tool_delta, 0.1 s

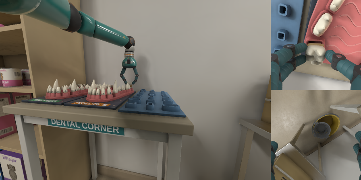R 293 -108 92, 0 100 0, -70 0 72, 126, tips 0 -75 146, 12 74 147, -12 74 147. L -36 32 576, 1 100 0, -100 1 3, 30, tips 0 24 146, 12 -23 147, -12 -23 147. Base. Head 46 8. Camera 88, 0 14 99, 100 0 0

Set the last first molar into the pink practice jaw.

R500500500 L500500500501499500485t500496499i500503499m500503500 B500500500
